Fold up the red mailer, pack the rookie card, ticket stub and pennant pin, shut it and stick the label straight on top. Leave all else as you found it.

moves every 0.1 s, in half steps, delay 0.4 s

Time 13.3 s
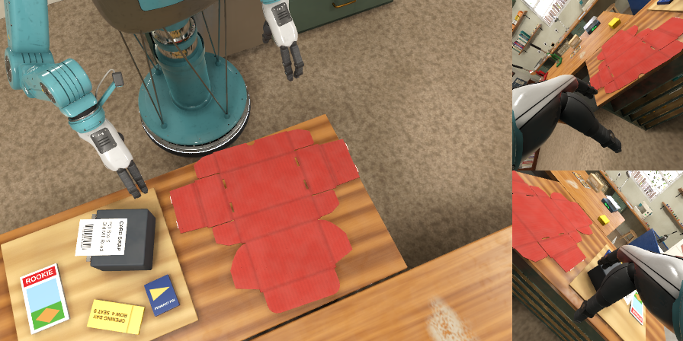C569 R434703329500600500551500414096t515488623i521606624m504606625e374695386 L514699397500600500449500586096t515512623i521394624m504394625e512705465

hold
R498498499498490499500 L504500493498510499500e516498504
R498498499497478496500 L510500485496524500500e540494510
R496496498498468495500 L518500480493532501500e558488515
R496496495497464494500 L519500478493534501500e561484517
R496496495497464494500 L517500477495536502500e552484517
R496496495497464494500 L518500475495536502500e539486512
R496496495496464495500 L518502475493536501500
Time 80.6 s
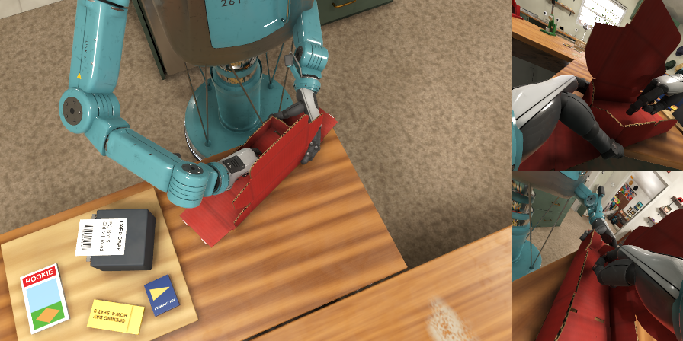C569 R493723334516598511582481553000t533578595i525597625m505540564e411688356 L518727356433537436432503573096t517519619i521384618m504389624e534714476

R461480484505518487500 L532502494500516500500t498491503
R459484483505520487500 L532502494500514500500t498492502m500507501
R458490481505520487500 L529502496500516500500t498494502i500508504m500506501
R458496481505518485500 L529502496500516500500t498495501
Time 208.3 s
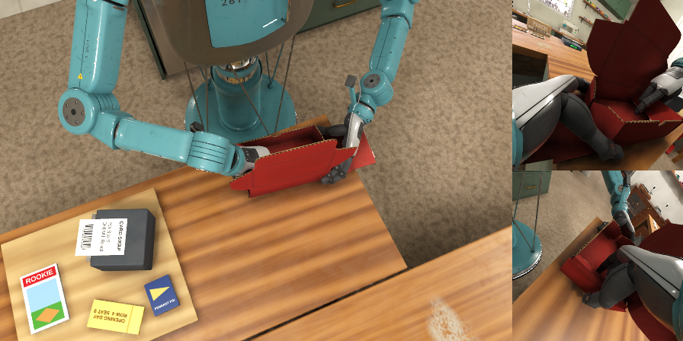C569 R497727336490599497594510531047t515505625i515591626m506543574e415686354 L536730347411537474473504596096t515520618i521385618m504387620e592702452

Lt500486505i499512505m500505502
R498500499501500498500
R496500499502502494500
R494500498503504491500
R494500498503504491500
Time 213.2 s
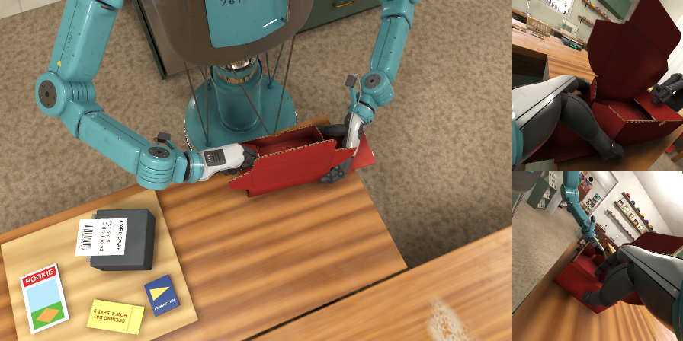C569 R493719336536593510590463523026t515519625i515575626m506544574e399690366 L536730347411537474473504596096t516520619i521386618m504388622e592702451

R504504501497500514500t500502500i500501500m499500500
R506506500496500518500i500503501m500500501
R506508500494500521500i499506501
R508508503496500522500
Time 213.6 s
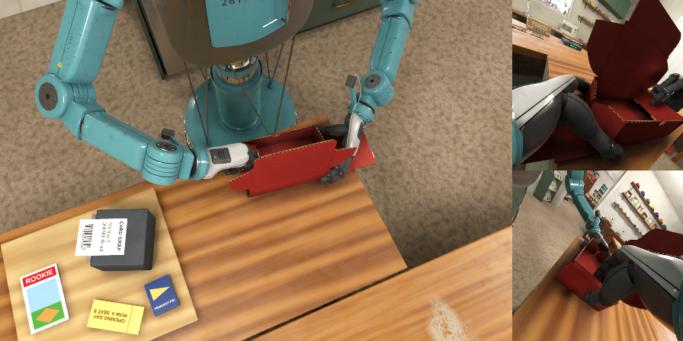C569 R494720336527596507593472524019t515522624i515569625m506544573e401689363 L536730347411537474473504596096t516520619i521386618m504388622e592702451

R508508503496500524500t500499500
R508508503494500523500 Lt499488504i499507503
R506508500494500523500
R506510502494500523500
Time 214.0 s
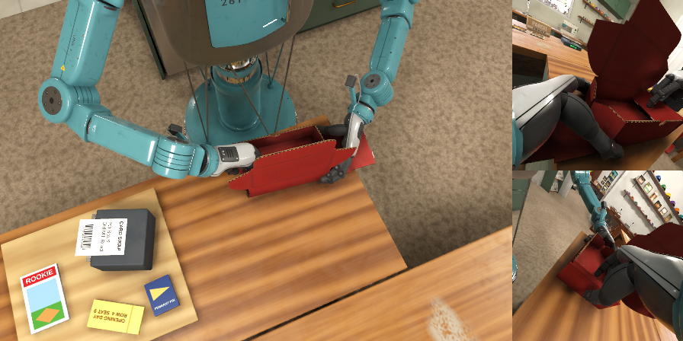C569 R495722336513599504596486525022t515522624i515573626m506544574e405687360 L536730347411537474473504596096t516520619i521386618m504388622e592702451

R506510502494500521500
R504506501497500514500i500499500
hold
hold
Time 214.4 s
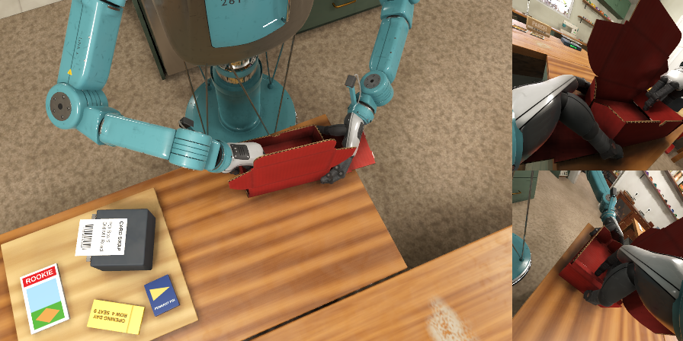C569 R495724337494600498597506525022t515521624i515574626m506544574e410686356 L536730347411537474473504596096t514520619i521385618m504388622e592702452

Ri500498500
hold
Lt500494502i500504502m500503501
Lt499500500i500500501m500500501
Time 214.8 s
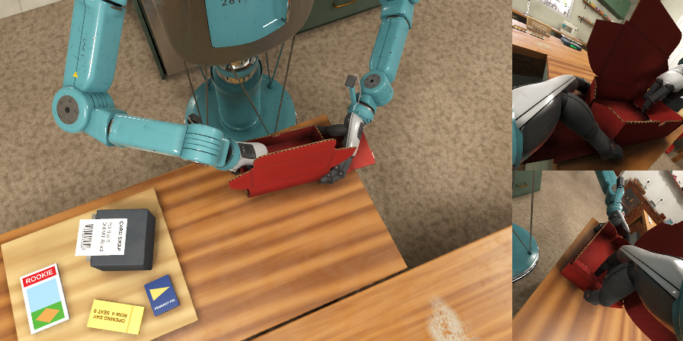C569 R496724337490599498596510525022t515521624i515574626m506544574e413686354 L536730347411537474473504596096t514520619i521385618m504388622e592702452

Ri501498499 Lt500501499i500499499m500499499
Lt500502499i500500499m500499499
Ri501498499 Lt498501499i500500499m500499498
Lt498501499
Rt500501500i500499500 Lt499501500
Rt500505500i500497500m500500499 Lt501500500
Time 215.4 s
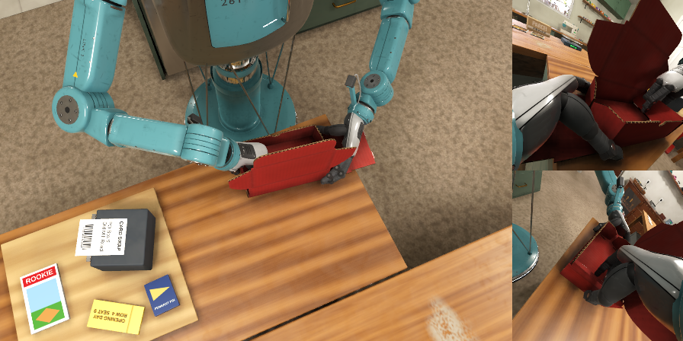C569 R496724337490600498596510525022t515521624i515573625m506544574e413686354 L536730347411537474473504596096t515521618i521383617m504387621e592702452

Rt500506499i500495500m500500497
Rt500506499i500494499
Rt500507499i500493499m500500497
Rt500505499i500496499m500500497 L500500500
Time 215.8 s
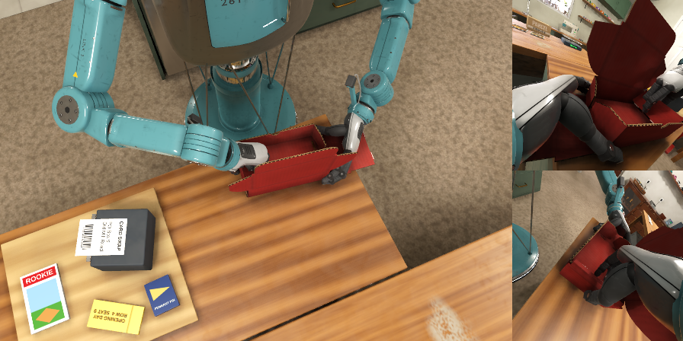C569 R496724337490599498596510525021t515522624i516572625m506544574e413686354 L536730347411537474473504596096t514523617i521382616m504386620e592702451

Rt500503500i500499500m500500497 Li500501501m500501501
Rt500501500i500501501m500500497 Li500502501
Ri500502501m500500499
Rt501500500m500500501
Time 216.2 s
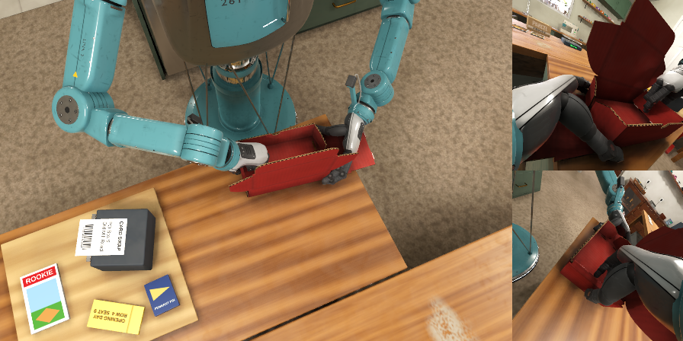C569 R495724337490599498596510525015t515525624i516568624m506544570e413686354 L536730347411537474473504596096t514522617i521382616m504385620e592702452

Ri500501500m500500502
Ri500501500m500500503 Li500502501
Rt499500500i500501500
Rm500500502
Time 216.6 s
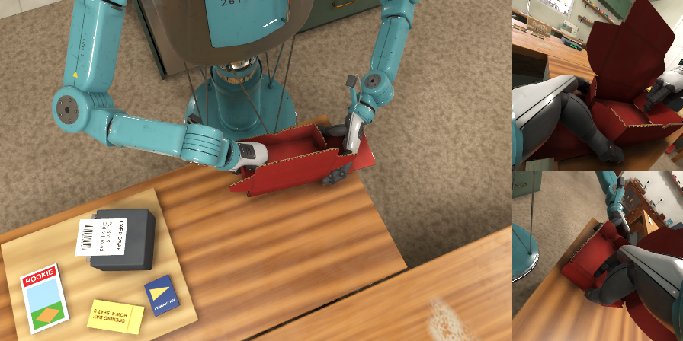C569 R496724337490599498596510525017t515525624i516569625m506544568e413686354 L536730347411537474473504596096t514522617i521382616m504386620e592702452

hold
Rm500500501
Rt500506499i500495499m500500501 Lm500501500
R496500499501500498500t501516496i501485496m500500499 Lt501500501i500503501
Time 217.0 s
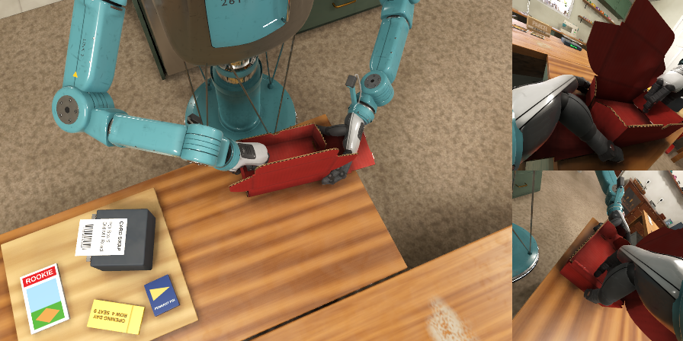C569 R496724337490599498596510525019t515523624i516571625m506544571e413686354 L536730347411537474473504596096t514522617i521382616m504386620e592702452

R492500497501500496500t502523494i503479494m500500497
R492500499502500494500t502522493
R492500499t502521493i502487496m500500497
R492498499499500496500t502523492i501490497m500500497 Lt500498501i500501501
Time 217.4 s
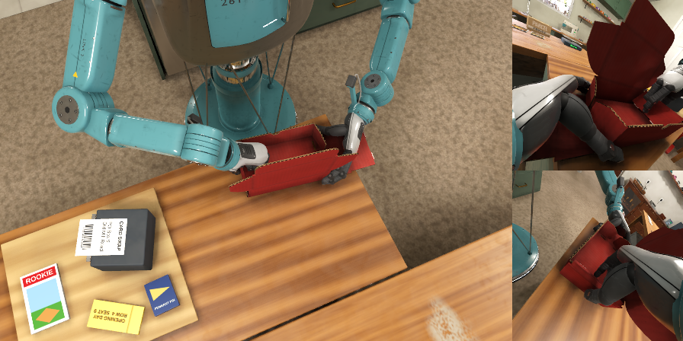C569 R495724337491600498596510525014t515526624i516567624m506543572e412686354 L536730347411537474473504596096t514523617i521383616m504386620e592702452

R494498498500502494500t503524491i501490497m500500497 Lt500497501
R496500499501502496500t502524491i501489496m500500498
R498500499t503526490i502485494m500500498 Lm500499500
Rt503526489i503483492m500499498 Lt500497501m500499500
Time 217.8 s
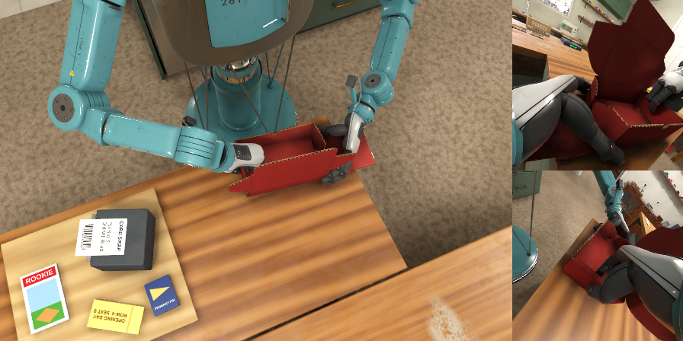C569 R494724336493600498597507525000t516534623i518554622m506545568e410686355 L536729347411537474474504596096t515524617i521383617m504386620e592702451

Rt504526488i504480491 Lm500500499
Rt504527488i504478490 Lm500501500
Rt504528487i504478489m500500499 Lt500497500
hold
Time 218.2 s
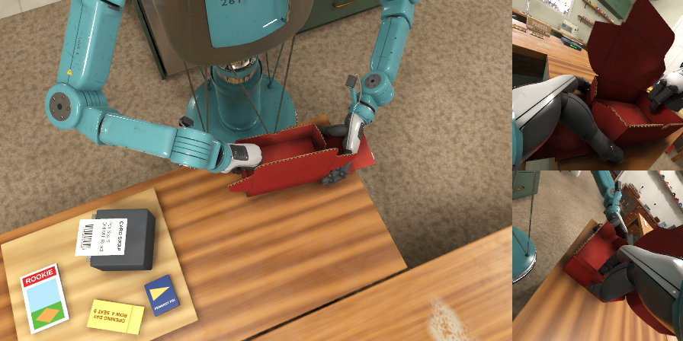C569 R493724336495600499597505524000t515537623i516555623m507545565e409686356 L536730347411537474473504596096t514523617i521383616m504385620e592702451

hold
R500504500t503525489i503480490
R500510500t503521492i502484493m500500499 Lt500500501
R500514500501500498500t502518493i501487495
R498518499t502516494i501490496 Lt500501500
R498522499t502514495i501491497
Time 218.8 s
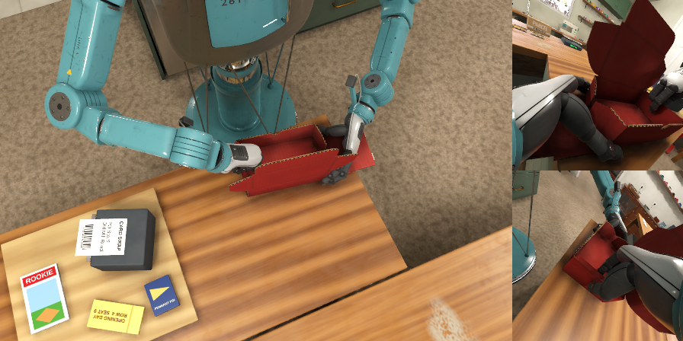C569 R493724336495600499597505524000t516538623i517555623m507545563e409686356 L536730347411537474473504596096t514520617i521382616m504385620e592702452

R498526499t502513496i501492498 Li500503501
R498528499t501512496i501492497
R497530501502498501500t501512496i501492497m500500501 Li501503501m500502501
R496528501t501512496i501493497
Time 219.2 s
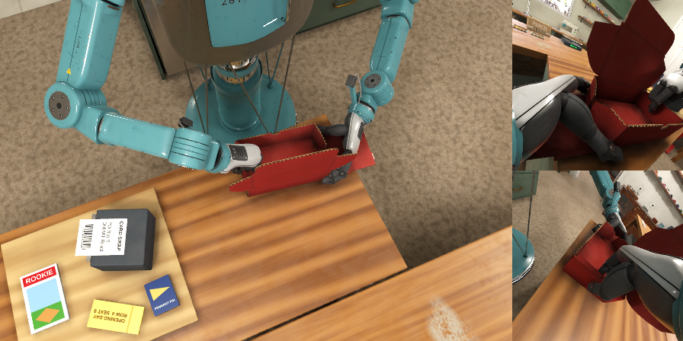C569 R493724336497600499597503524000t516537623i516555623m507545562e408686356 L536729348411537474473504596096t514522617i520382616m504385620e592702451

R496526501502500501500i501494498
R496526501 Li500503501
Rt501512496 Lt500501500
Lm500502500
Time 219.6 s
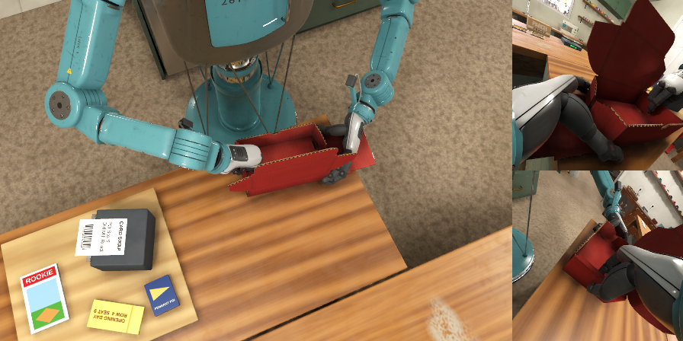C569 R493725336497600499597503525000t516535624i517554623m507546561e408687357 L536729348411537474473504596096t515522617i521383616m504385620e592702451

hold
hold
R497524501502500505500t501514496i501493498 Lt500506496i500494496m500493494
R497522501502500507500 Lt500512490i500487491m500486489
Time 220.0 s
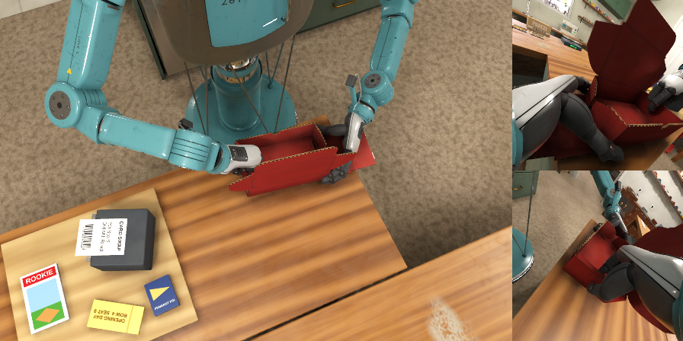C569 R493725336498600498597503525000t516535623i517554623m507546560e408687357 L536729348411537474474504596096t515523617i521384616m504386620e592702451

R498520499501500509500i501492497 Lt499512487i500486489m500486488
R500520500499500508500 Lt500507492i500491493m500489492
R500518500499500508500 Li500498498m500495497
R499518502501500509500 Lm500498500
R500516500501500509500 Lt501501500i500501501
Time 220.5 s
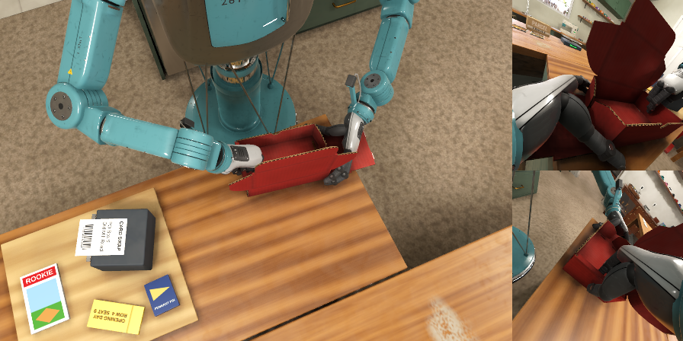C569 R494725336494600498597506525000t516536624i516555623m507546560e409686356 L536730348411537474474504596096t515534609i521373609m504374611e592702451

R500514500499500508500 L504500499
L521496501
R500514500 L540492506
L550490509
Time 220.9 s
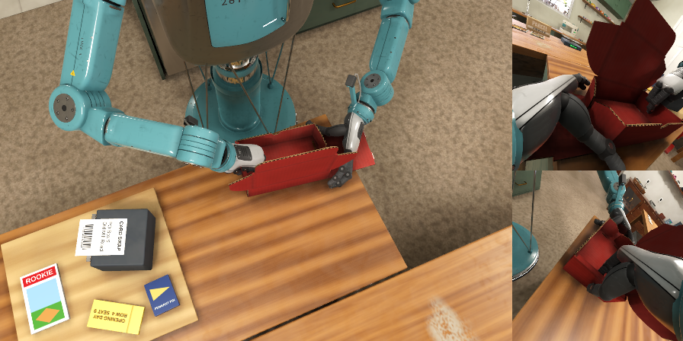C569 R494726336489599497596511524000t516535624i517554623m507545561e411686355 L536730348411537474473504596096t515536606i521370606m504369608e592702451

L552490508
L556492510
L562496512
L564496512
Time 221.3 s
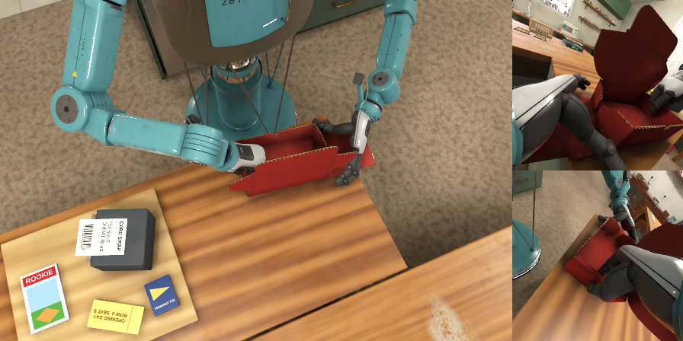C569 R494726336487599496596513524000t516535624i517554623m507545562e412686354 L543728349411537474473504596096t515537606i521370607m504369608e594701454

L562494512501502498500
L546490508499510491500
L529486502495518483500
L522484499493524478500
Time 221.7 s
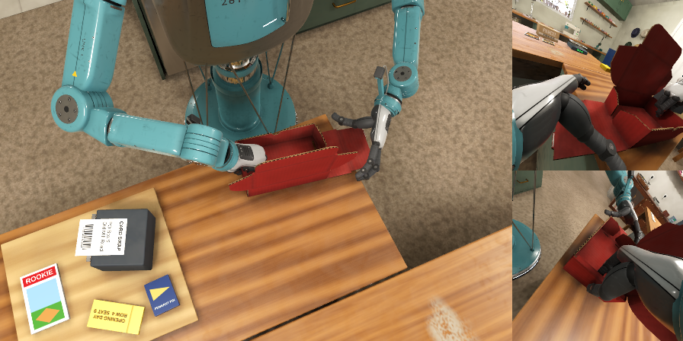C569 R494726336487599496596513524000t516535624i517554623m507545562e412686354 L555726352411537474473504596096t515537606i521370607m504369608e596699458

L522484499491524478500
L521484501491524478500
L519484500494524476500
L521484501494524476500
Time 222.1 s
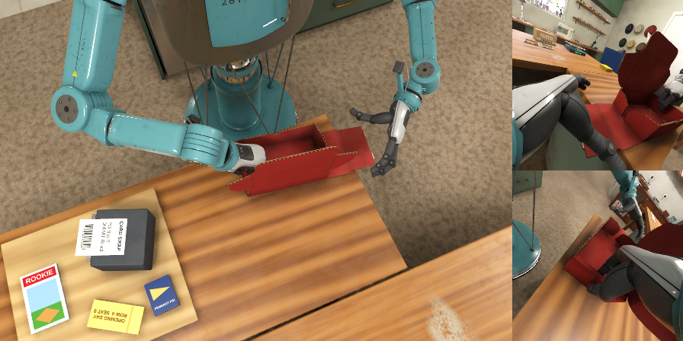C569 R494726336487599496596513524000t516535624i517554623m507545562e412686354 L563724354413546483485509598096t515537606i521370607m504369608e600696457

L521484501494524476500
L521484501492526476500
L519484500492526476500
L518484502493526478500
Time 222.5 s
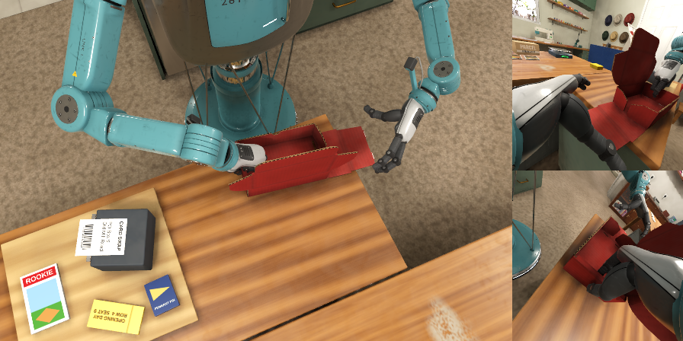C569 R494726336487599496596513524000t516535624i517554623m507545562e412686354 L567721355420560494504515599096t515537606i521370607m504369608e603692452

L516486502493524478500
L515488501493522478500e514476478
L511488500494520481500
L507494498496512488500
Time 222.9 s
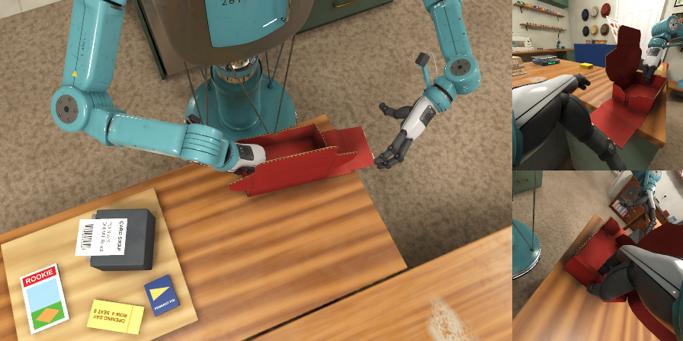C569 R494726336487599496596513524000t516535624i517554623m507545562e412686354 L572717356433574506528518594096t515537606i521370607m504369608e606687446

L503498499
hold
hold
hold
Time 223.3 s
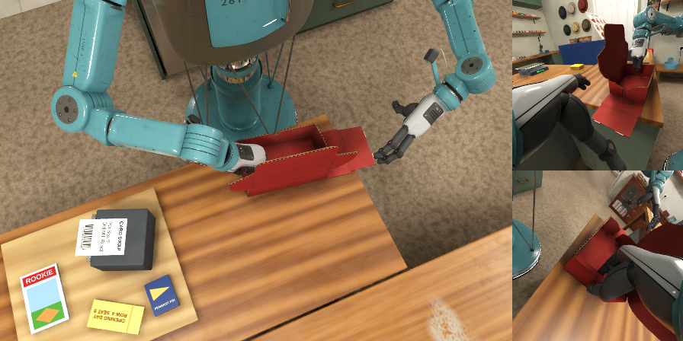C569 R494726336487599496596513524000t516535624i517554623m507545562e412686354 L575716356442581510540517590096t515537606i521370607m504369608e608684443

Lt500499501i500501501m500501501
Lt500495505i498506506m500515506
Lt502488511i496515513m500558502
Lt500482514i495520515m501579478
Lt500481512i496515510m502565462
Lt502487507i498512506m502531467
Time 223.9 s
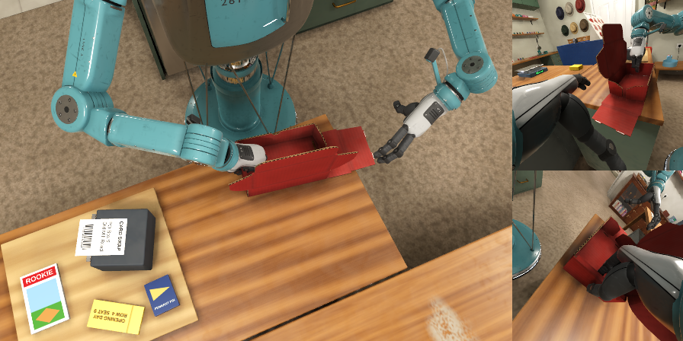C569 R494726336487599496596513524000t516535624i517554623m507545562e412686354 L575715357443581510540518590096t515535607i521372608m504373610e608684443

Lt500493503
Lm500502494
Lm500501496
L499502496496504501500t499494502i500505502
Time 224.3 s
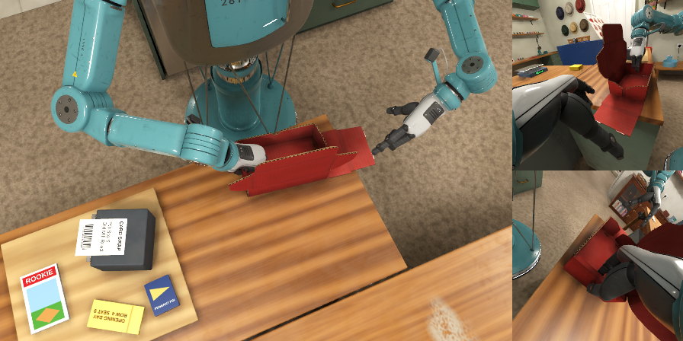C569 R494726336487599496596513524000t516535624i517554623m507545562e412686354 L575715357443581510540518590078t516515622i516391622m506454581e608684443

L501506492489512500500t500489502i500510502
L502508488484516498500t500488501i500515501
L503510486482518498500t500488500i500513500
L500510487481518500500t499490499i499510499
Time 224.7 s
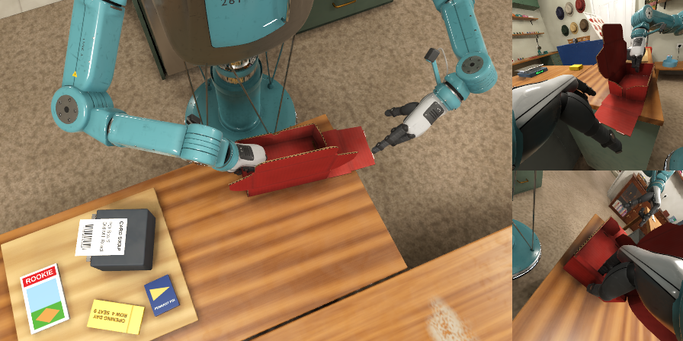C569 R494726336487599496596513524000t516535624i517554623m507545562e412686354 L574716356443581509541519589071t516512623i515395624m506456574e608684443

L500510489481518500500t499489500i499511500
Rt501515495i501494498 L499512491482518498500t500487500i500513500
L499516491482518498500t500487500i500512500
L498518495481518500500t500490500i500505500
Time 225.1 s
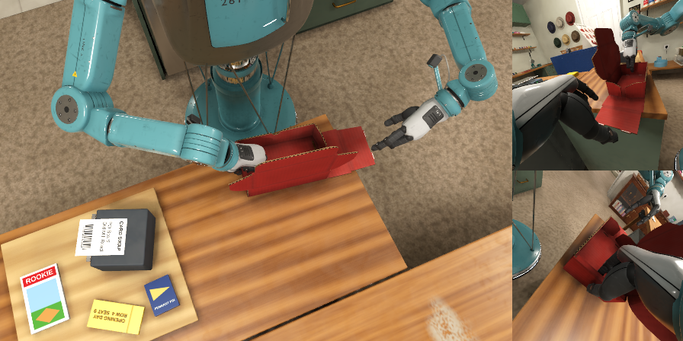C569 R494726336487599496596513524000t516535624i517554623m507545562e412686354 L575717354444583506552529580047t515496624i515412625m506456574e606686438

L497518497479518499500t500502500i500501500
L496518501480520497500t501498499i501506499m500500499
L493520502482520498500t501500500i500502500m500500501
L495520502481518500500t500496500
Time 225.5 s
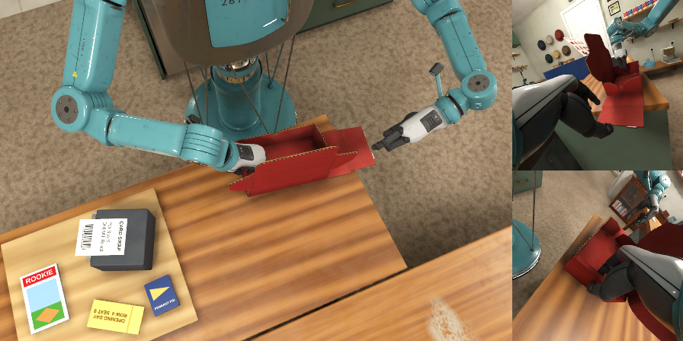C569 R494726336487599496596513524000t516535624i517554623m507545562e412686354 L574720352446584502562539568026t515482624i515425625m506456574e603688434

L494520504481518500500t500497500i500502500m500500501
L494520506481520500500t500491499i501510499m500500497
L492518505481520500500t500499500i500501500m500500499
L494518506482518498500i499497500
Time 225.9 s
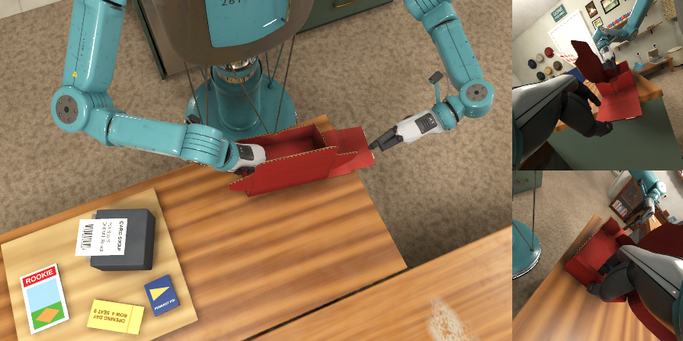C569 R494726336487599496596513524000t516535624i517554623m507545562e412686354 L573724353447585497571547552025t516482624i515428625m506456574e600689432

L495516507482518498500m500500502
L494516506482518498500
L494514504484516498500i500499500
L489512502487512500500
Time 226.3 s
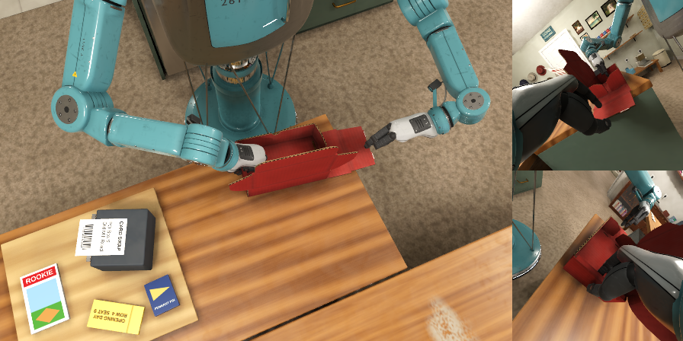C569 R494726336487599496596513524000t516535624i517554623m507545562e412686354 L572728354447584492578552535019t516478624i515430625m506456573e598691429

L478512496
L467510492
L461504490
L467494492502500494500
